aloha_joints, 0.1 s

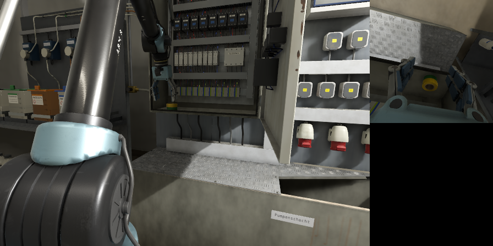R joints -64 28 104 -5 76 20, 635 731 905, 17 18 -97, -70 71 1, 88. Camera 291 -285 973, 40 90 -18, 91 -41 1
[-1.121, 0.484, 1.808, -0.093, 1.325, 0.350, 0.74]

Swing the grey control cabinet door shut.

[-1.128, 0.424, 1.832, -0.094, 1.334, 0.357, 0.74]
